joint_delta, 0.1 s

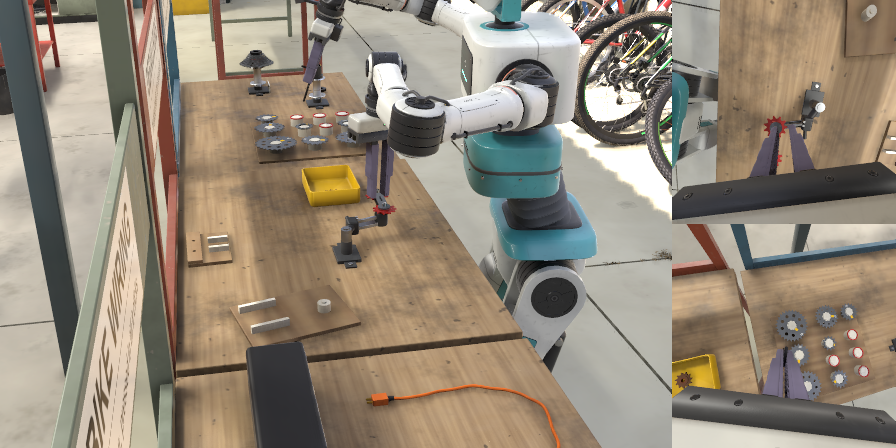R joints 102 67 -83 101 -98 94 -138, 512 -397 213, 32 -10 -94, -17 -98 5, 4. L joints 95 47 -85 131 -85 93 -157, 335 157 122, 5 0 -100, 88 48 4, 19. Torso joints 373. Base. Camera 346 1775 799, 4 -91 -42, -100 -4 -2

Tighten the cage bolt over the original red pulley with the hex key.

R499479506584521501470496 L506549503495450491663502 T504
